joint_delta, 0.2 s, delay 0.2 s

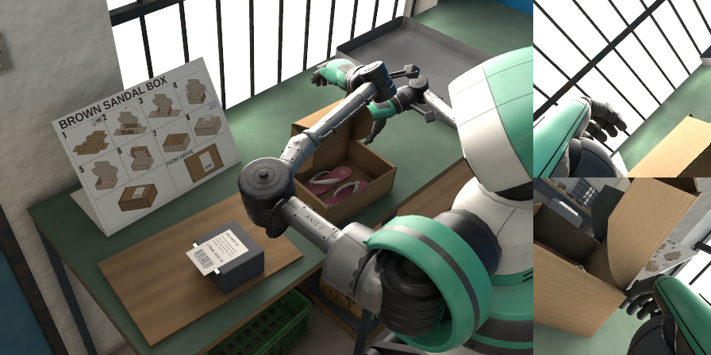R joints 38 34 -6 56 100 -84 -87, 560 -288 871, 18 50 -85, 30 79 53, 60, tips 15 9 124, 21 84 125, 4 84 126, -13 85 122, -27 87 109. L joints 91 8 -78 97 31 -80 69, 530 -150 1106, 37 -10 -92, -88 28 -38, 59, tips 15 -10 124, 21 -84 125, 4 -84 125, -13 -85 121, -28 -87 109. Torso joints 276. Base. Camera -184 692 1867, 54 -48 -69, -66 -75 1

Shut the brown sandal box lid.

R500500500500500500500499t500501500m500500500r500500500 L485506475546479473541501t500500500i500500500m500500500r500500500l500500500 B500500500
